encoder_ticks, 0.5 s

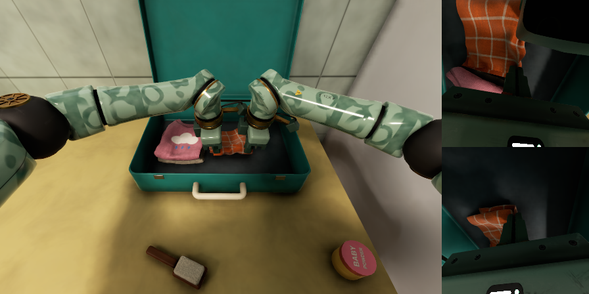R joints 92 22 -85 81 -134 96 120, 604 -80 832, 15 10 -98, -99 0 -15, 3. L joints 99 12 -95 74 -123 88 128, 602 14 832, 15 -11 -98, -99 -2 -15, 3. Torso joints 223. Base. Head 0 46. Camera 198 0 1257, 69 0 -72, 0 -100 0
3096,2301,1086,2973,525,3138,3410,3,3172,2180,968,2887,645,3047,3510,3,223,0,0,2048,2049,2572

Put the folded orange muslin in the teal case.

3075,2301,1081,2972,542,3144,3401,2,3149,2180,965,2888,660,3052,3500,2,223,0,0,2048,2049,2573
